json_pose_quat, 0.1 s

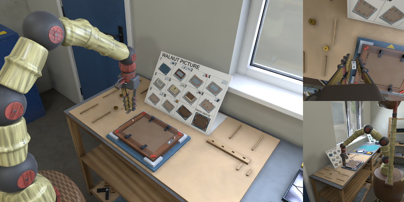R 611 92 879, 1 1 -100, 21 -98 -1, 19. Camera -37 -628 1597, 61 54 -58, 66 -75 -2
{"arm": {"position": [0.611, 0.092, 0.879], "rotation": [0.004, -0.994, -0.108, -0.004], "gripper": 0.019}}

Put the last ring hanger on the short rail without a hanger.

{"arm": {"position": [0.611, 0.068, 0.877], "rotation": [0.000, -1.000, -0.012, -0.002], "gripper": 0.010}}
